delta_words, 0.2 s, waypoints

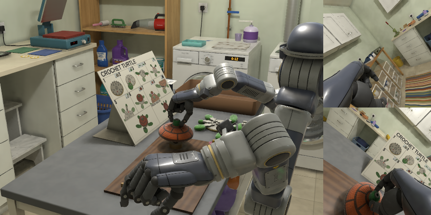R 53 488 1188, -22 97 10, -89 -24 40, 11, tips 15 28 124, 15 64 125, 6 44 63, -10 42 56, -22 42 51. L -35 372 523, -49 87 -4, 87 50 6, 27, tips 15 -18 124, 15 -76 125, 7 -44 74, -10 -40 66, -21 -39 60. Base. Camera 597, 0 35 94, 100 0 0

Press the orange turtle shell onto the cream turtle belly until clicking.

R right 9 up 4 away 10 tipleft 1 close 11t502524492i503478492r500500499l500500500 L right 0 open 1t500500500i500501500m500500500r500500500l499500500
